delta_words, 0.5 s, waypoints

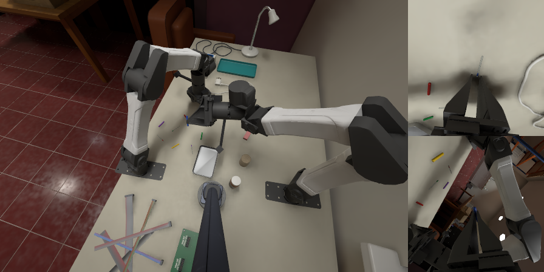R -50 466 320, -95 22 21, -30 -67 -68, 5. L -53 614 563, 1 100 -1, 73 0 69, 16. Camera 1388, 0 87 49, 100 0 0

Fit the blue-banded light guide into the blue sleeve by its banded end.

R close 5 L right 1 down 2 away 1 tipaway 0 close 10
